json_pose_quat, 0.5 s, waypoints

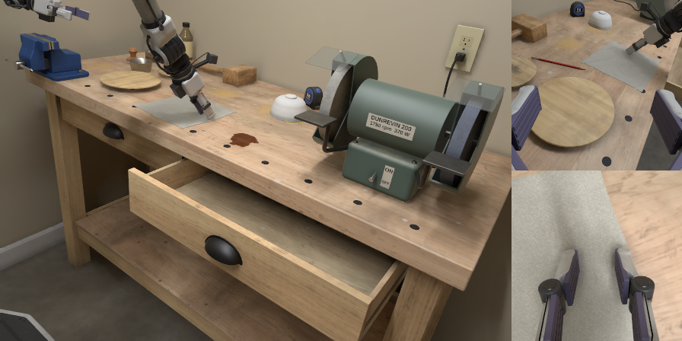R 737 -197 900, 53 -13 -84, -24 -97 0, 34. L 664 282 1085, 46 -87 -19, -87 -48 11, 96. Camera -99 -971 1313, 73 50 -46, 61 -79 10
{"right": {"position": [0.737, -0.197, 0.900], "rotation": [0.036, 0.951, -0.116, 0.283], "gripper": 0.034}, "left": {"position": [0.664, 0.282, 1.085], "rotation": [0.361, 0.681, -0.359, 0.526], "gripper": 0.096}}

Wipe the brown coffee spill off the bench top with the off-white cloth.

{"right": {"rotation": [0.035, 0.952, -0.116, 0.283]}, "left": {"rotation": [0.360, 0.681, -0.359, 0.527]}}
